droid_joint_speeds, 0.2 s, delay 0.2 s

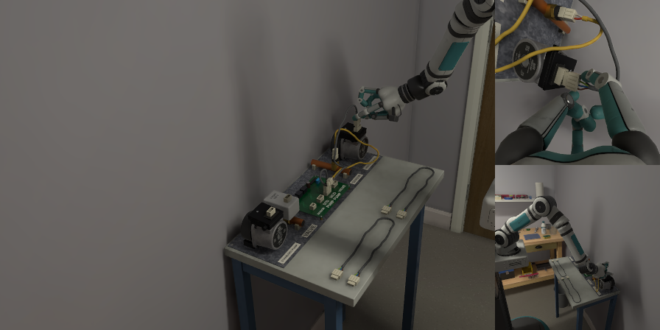R joints 41 47 102 -80 -48 78, 661 -283 166, 82 25 -51, 56 -53 64, 39, tips 0 28 100, 25 -11 152, 16 22 108, -16 22 108, -8 3 144. Torso joints 805. Base. Camera -16 1241 1010, 52 -68 -52, -82 -56 -9

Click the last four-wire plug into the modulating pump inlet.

[0.00, 0.01, 0.01, 0.06, -0.02, 0.06, 0.75, 0.000, 0.000, 0.000, 0.000, 0.000, 0.000, 0.000, 0.000, 0.000, 0.000, 0.000, 0.000, 0.000, 0.000, 0.000, 0.000, 0.000, 0.000, 0.00]
